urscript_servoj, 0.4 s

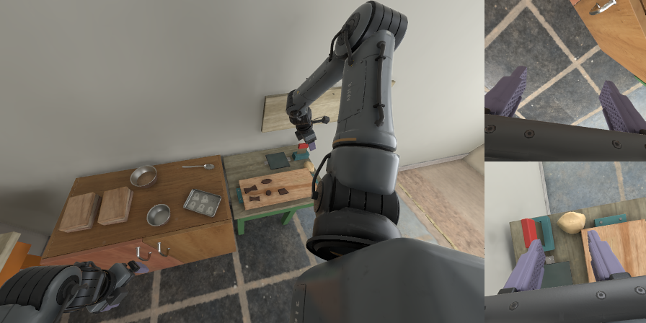R joints -5 122 -66 103 -43 7 61, 47 -733 205, -41 -24 -88, -50 86 0, 56. L joints 91 10 -107 79 -70 3 -39, 520 18 177, 3 -6 -100, -32 -95 4, 94. Torso joints 483. Base. Head -72 53. Camera 183 -71 828, 19 -58 -80, -95 -31 0
servoj([-0.0827, 2.1345, -1.1461, 1.8051, -0.7444, 0.1210, 1.0707]) # right
rq_move(103) # right
servoj([1.5798, 0.1716, -1.8618, 1.3789, -1.2264, 0.0559, -0.6771]) # left
rq_move(0) # left
set_torso([0.483])
set_base([0.000, 0.000, 0.0000])
set_head([-1.2575, 0.9209])

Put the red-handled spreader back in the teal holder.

halt
